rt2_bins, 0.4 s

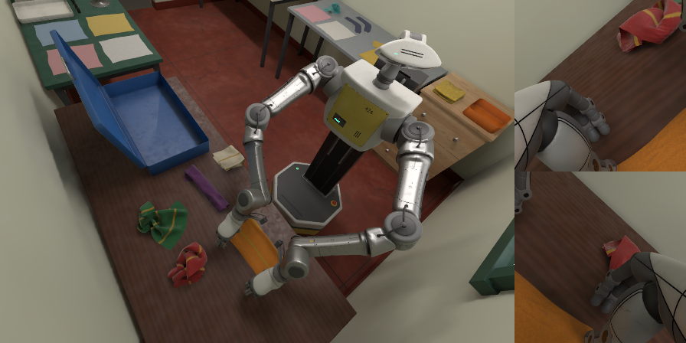R 809 15 807, 0 -1 -100, 100 7 0, 31, tips 15 27 134, 26 75 135, 7 74 135, -11 43 71. L 831 219 808, 0 0 -100, -98 20 0, 32, tips 15 -27 134, 26 -74 135, 7 -74 135, -11 -43 72. Base. Camera 1001 211 1776, -44 -32 -84, -74 66 14

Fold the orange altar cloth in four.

0 131 127 152 128 128 128 178 128 128 128 128 128 128 128 128 128 128 128 128 131 129 151 128 127 128 178 128 128 128 128 128 128 128 128 128 128 128 128 128 128 128
